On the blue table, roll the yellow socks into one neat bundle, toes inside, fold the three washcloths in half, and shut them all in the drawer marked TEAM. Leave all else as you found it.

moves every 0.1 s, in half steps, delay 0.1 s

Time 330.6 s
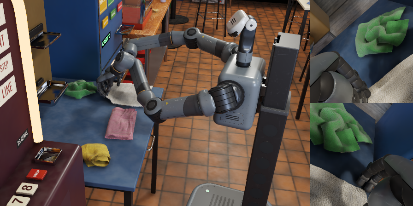C529 R444732725504600498407504536046t517515623i526578624m506578624r485578621e551660722 L442720675503600499599497486000t514457623i524452624m506450625r487452621e504698595

R502504500t500505500i500495500m500495500r500495500
R504504499t500511500i499490500m500490500r501489500
R506504499t500511500i499489500m500489500r501489500
R506504499t500505500i500498500m500499500r500496500
R504504499t501518496i499492498m500497499r500497500
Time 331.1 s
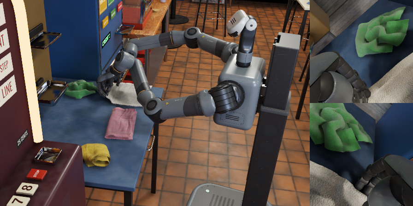C529 R445732725504600498407504536029t517523623i526569624m506568624r486568621e551660722 L442720675503600499599497486000t514457623i524452624m506450625r487452621e504698595

R504504499t503529491i499485496m500493498r500497500
Rt503531489i499483495m500490497
R504502497t503522491i499487496m500491498r500495500
Rt502512495i499491497r500495500
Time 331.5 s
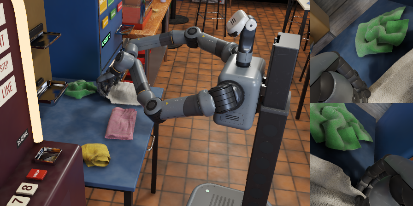C529 R446733725504600498407504536001t518543619i525560622m506561622r486565621e552659723 L442720676503600499599497486000t514457623i524452624m506450625r487452621e504699595

Rt501505499i499493499m500498501r500495500
Rt500500501i500495500r500496500
Rt500497502i500497500m500500501r500497500
Rt500500501i500496499m500498500r500497500
